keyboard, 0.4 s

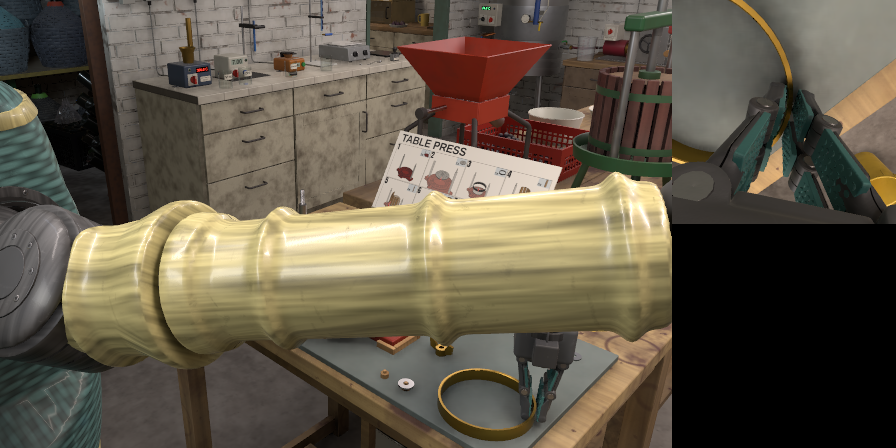R 296 614 764, -1 100 0, 97 1 -26, 10. Base. Camera 652, 0 39 92, 100 0 0

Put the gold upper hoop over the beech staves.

> r14 x10
